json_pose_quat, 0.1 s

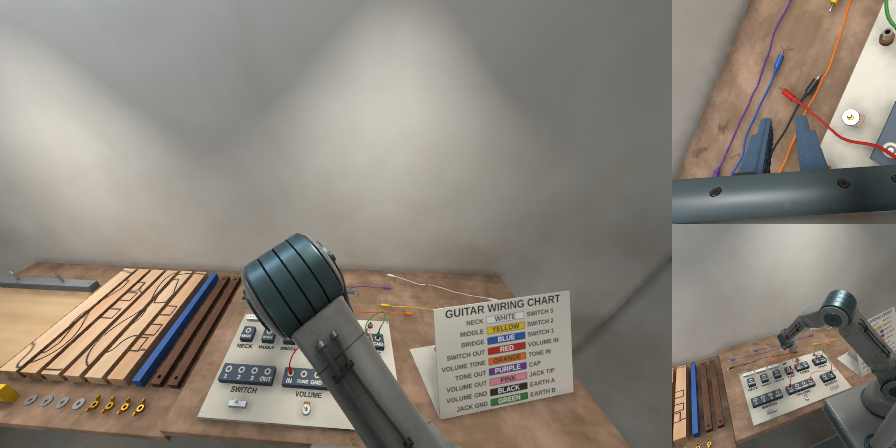R 551 221 138, 58 -34 -74, -79 -47 -40, 21. Base. Camera 13 155 768, 85 5 -53, 6 -100 0
{"arm": {"position": [0.551, 0.221, 0.138], "rotation": [0.020, -0.777, 0.517, -0.360], "gripper": 0.021}, "base": [0.000, 0.000, 0.000]}

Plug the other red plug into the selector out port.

{"arm": {"position": [0.566, 0.214, 0.123], "rotation": [-0.012, -0.820, 0.443, -0.363]}}
